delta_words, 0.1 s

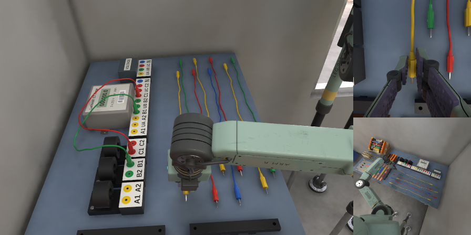R -9 551 366, -7 95 31, 100 6 3, 12. Base. Camera 617, -4 68 73, 100 6 0

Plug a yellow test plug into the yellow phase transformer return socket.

R right 1 up 15 near 7 tipaway 14 ccw 1 tipleft 1 close 12 B500500500
